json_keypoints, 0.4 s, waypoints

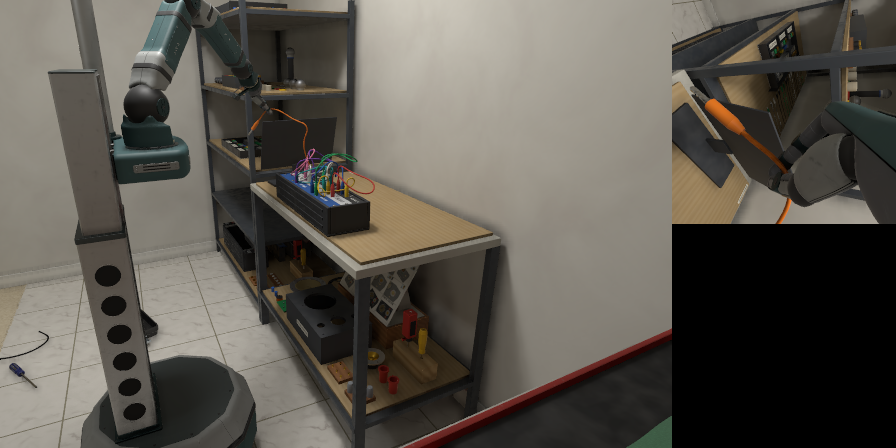R 543 462 1135, 62 -6 -78, 9 100 0, 0, tips 12 40 123, 17 49 124, 6 45 63. Base. Camera -4 -1337 1339, 40 85 -35, 90 -43 0
{"arm": {"points": [468.0, 468.6, 1229.3, 541.6, 451.7, 1135.5, 543.4, 471.6, 1135.4], "thumb": [12.0, 40.3, 123.2], "index": [17.1, 48.9, 124.1], "middle": [6.5, 45.0, 62.6]}, "base": [0.0, 0.0, 0.000]}

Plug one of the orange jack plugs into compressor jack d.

{"arm": {"points": [473.4, 442.7, 1234.1, 544.6, 423.1, 1139.0, 547.4, 442.9, 1139.1], "thumb": [16.0, 48.3, 120.5], "index": [18.1, 42.1, 121.1], "middle": [6.5, 45.1, 62.5]}, "base": [-0.1, 0.0, 0.000]}
